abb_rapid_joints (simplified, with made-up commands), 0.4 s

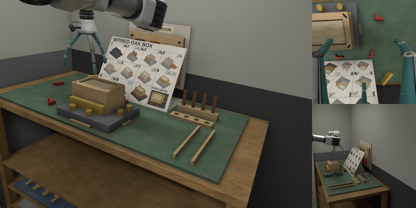R joints 68 59 -66 102 79 -97 33, 570 -374 167, 0 0 -100, 99 11 0, 175, tips 0 -111 194, 95 55 194, -95 55 194. Torso joints 470. Base. Camera -530 -231 456, 84 -38 -39, -38 -92 8
MoveAbsJ [67.9,59.0,-66.4,101.5,79.4,-96.6,33.4], v10, fine, tool0;
g_MoveTo 174.9;
Set_thumb [0.0,-111.2,193.6];
Set_index [94.7,54.6,194.3];
Set_middle [-94.8,55.1,193.9];
Set_torso [470.3];
Set_base [0.0,0.0,0.0];

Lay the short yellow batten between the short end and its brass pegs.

MoveAbsJ [67.9,59.1,-66.3,101.4,79.5,-96.5,33.2], v200, fine, tool0;
g_MoveTo 174.7;
Set_thumb [0.0,-111.4,193.5];
Set_index [94.6,54.5,194.4];
Set_middle [-95.5,54.7,193.8];
Set_base [94.8,77.1,-5.0];
